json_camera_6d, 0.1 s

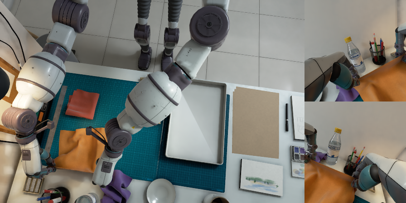R -409 267 910, 18 47 87, -11 88 -45, 0, tips 21 48 154, 31 64 155, 6 60 154. L -205 295 903, -24 40 88, 14 -89 44, 0, tips 24 -47 154, 31 -64 155, 6 -59 154. Base. Camera 1038, 1 -29 -96
{"right": {"position": [-0.409, 0.267, 0.910], "rotation": [0.978, 0.017, -0.207, -0.112, 0.884, -0.454], "gripper": 0.000, "thumb": [0.021, 0.048, 0.154], "index": [0.031, 0.064, 0.155], "middle": [0.006, 0.060, 0.154]}, "left": {"position": [-0.205, 0.295, 0.903], "rotation": [-0.961, -0.227, -0.156, 0.137, -0.887, 0.441], "gripper": 0.000, "thumb": [0.024, -0.047, 0.154], "index": [0.031, -0.064, 0.155], "middle": [0.006, -0.059, 0.154]}, "base": [0.000, 0.000, 0.000]}

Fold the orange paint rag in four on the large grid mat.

{"right": {"position": [-0.412, 0.266, 0.906], "rotation": [0.978, 0.018, -0.206, -0.112, 0.884, -0.454], "gripper": 0.000, "thumb": [0.023, 0.066, 0.148], "index": [0.029, 0.051, 0.151], "middle": [0.006, 0.056, 0.152]}, "left": {"position": [-0.201, 0.296, 0.900], "rotation": [-0.963, -0.225, -0.151, 0.137, -0.886, 0.443], "gripper": 0.000, "thumb": [0.023, -0.063, 0.149], "index": [0.029, -0.053, 0.152], "middle": [0.006, -0.057, 0.153]}, "base": [0.000, 0.000, 0.000]}
